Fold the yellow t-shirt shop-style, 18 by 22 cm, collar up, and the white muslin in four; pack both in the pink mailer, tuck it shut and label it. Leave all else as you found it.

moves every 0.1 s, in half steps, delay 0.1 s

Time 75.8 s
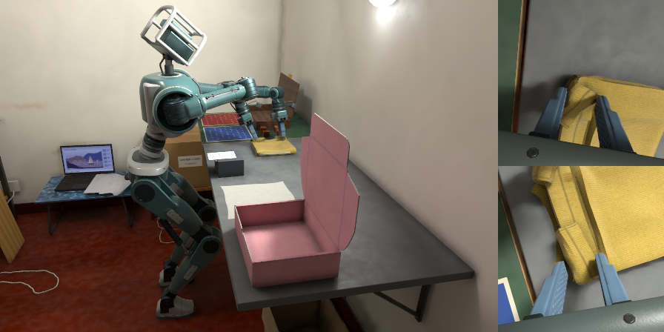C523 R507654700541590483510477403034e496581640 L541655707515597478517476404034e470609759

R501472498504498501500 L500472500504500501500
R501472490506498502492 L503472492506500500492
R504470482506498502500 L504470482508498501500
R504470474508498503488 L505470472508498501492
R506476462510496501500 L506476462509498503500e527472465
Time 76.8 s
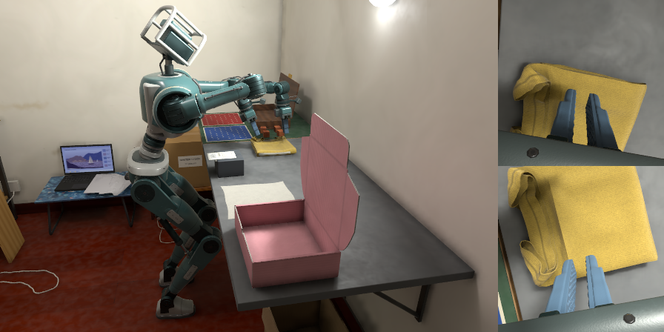C523 R509647687538592499517492402013e503574618 L544647694512599493519491402014e479601746

R502546494508496501500 L501546496510500501500
R499542502508496501500 L499542502508498501500
R498534506506498502500 L499534504506498500500
R498522512504498501500 L498524512504500501500
R496510524502500501497 L496510524
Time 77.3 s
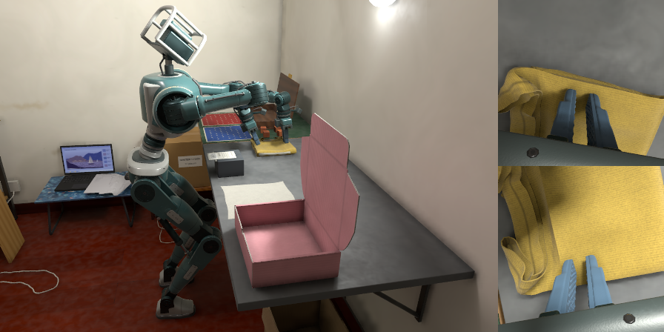C523 R510657686537593507520499402013e506581614 L544658693511599501520499402014e481605741

R494502532 L493502534
R492500535 L492500535500500500497
R492500535 L492500535
R492500535 L492500535
R492500535 L492500535e489492526
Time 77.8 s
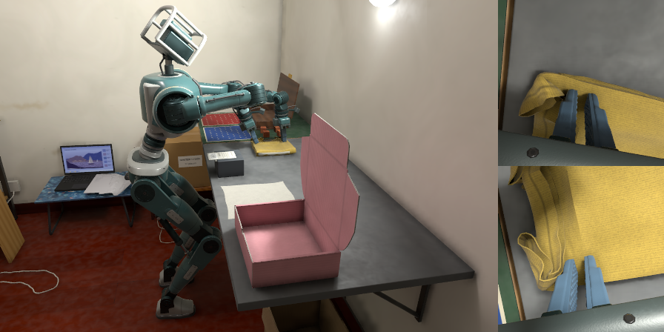C523 R508658695537593507520500402010e504583621 L542659702511599502520500402011e478606747

R493500534 L495500534
R493500534 L495500534
R492500535 L493500534
R492498535 L493500534
R493498534 L492500535
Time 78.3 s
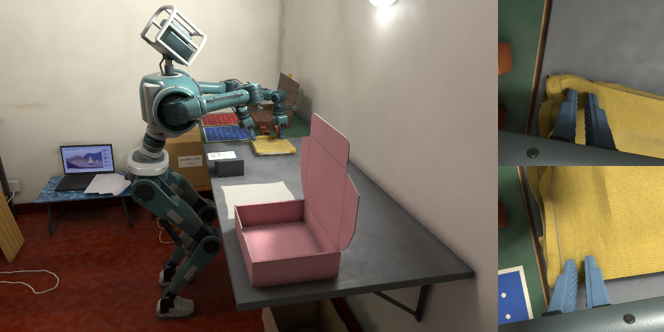C523 R506658705537593507520500402010e501585630 L540659712511599502520500402011e474605754

R495500534 L492500535
R494500536 L495500534
R494494530 L495494528
R497482516 L497482516
R498468506 L500468506
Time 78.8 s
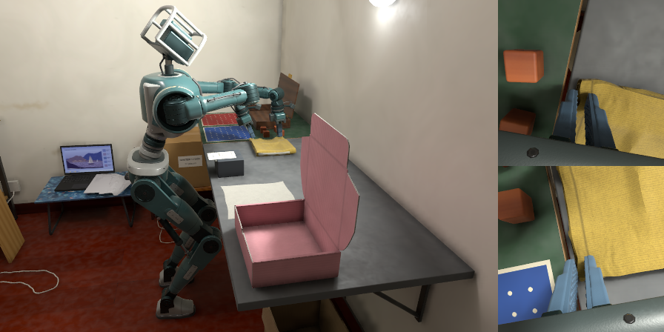C523 R504657713536593507520500402010e497586638 L538658720510599502520499402011e470605760

R500458500 L500456500
R502452494 L501452496
R503452491 L501452490
R504456489 L503456486
R502464488 L502464488
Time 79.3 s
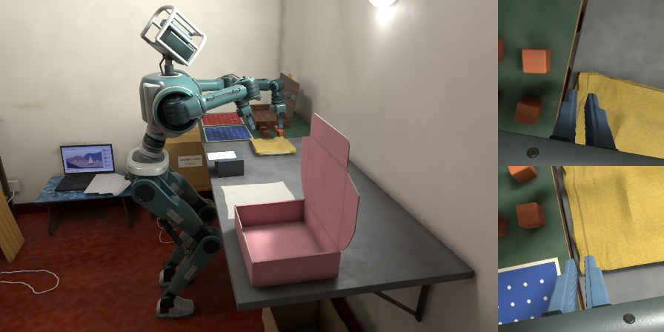C523 R504645712537593507520500402010e498580637 L538646719511599502520499402011e471600760

R501476490 L503474492
R501488496
hold
hold
hold
R503502486501500498508 L501500485500500500508e507492492
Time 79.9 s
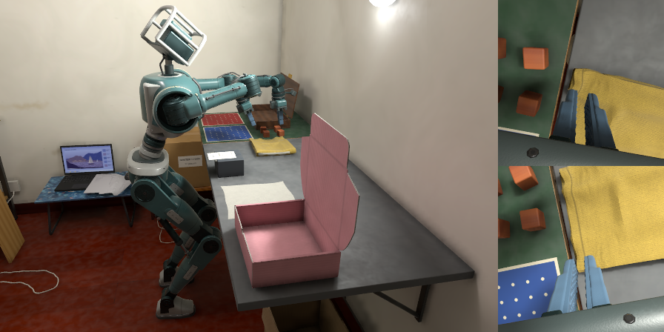C523 R504641711537593507520500402010e498577634 L539642718510599502520500402011e472598759

R506500470501500498515 L504500470500500500514
R509498459501500498500 L508498456501500498500
R510500451501500498506 L508500450501500498512
R512502445501500498500 L508502444501500498500
R512504439501500498507 L508504437501500498506
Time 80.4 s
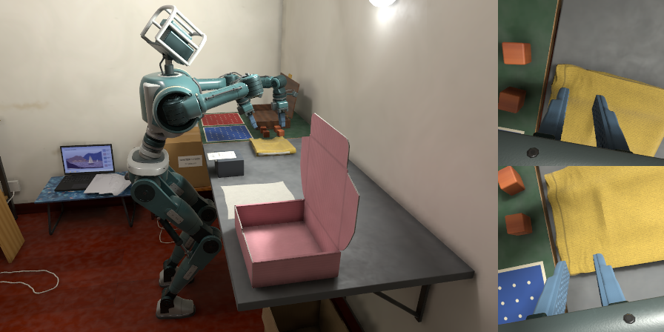C523 R506641702538592508520500402031e501575626 L540642709511599502520500402031e475597753

R513506435501500496500 L508506431501500498500
R514506433499500496506 L509508429501500498507
R514508433 L511510430501500498500e519498449
R514512433501500498507 L510512432499500496507e519496449
R515514435501500496500 L509514434
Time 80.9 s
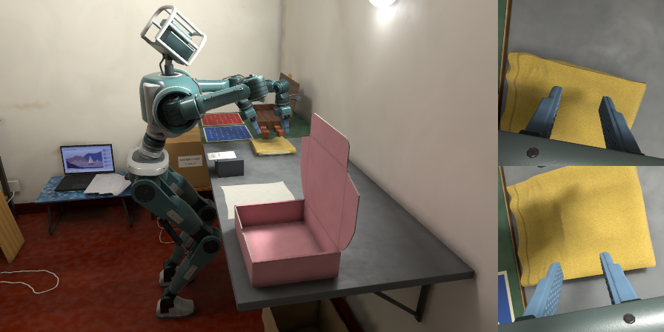C523 R510642685541591509520500402044e505574610 L543644690513599503520500402044e482598740

R513518441 L508518437501500498500
R513520449499500497500e499498453 L506520445501500498500
R511522455 L505520453
R509520465501500498500 L504520461
R507518473501500498500 L504518470501500498500
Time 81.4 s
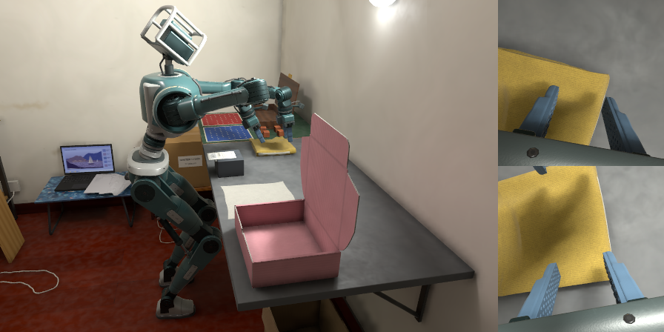C523 R514647669543590509521500402051e505575595 L545648674515599503520500402051e485599726

R505512485 L503510484
L501502496
R500500500 L500500500
hold
R500500500 L500502500
R502510501 L499510504
